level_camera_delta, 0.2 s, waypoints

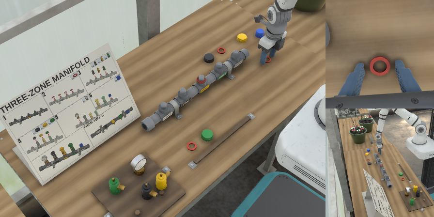R 422 1212 1204, 0 100 0, 74 0 67, 50. Base. Camera 1228, 0 79 61, 100 0 0

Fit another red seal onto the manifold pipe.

R500499500500499500472 B500500500
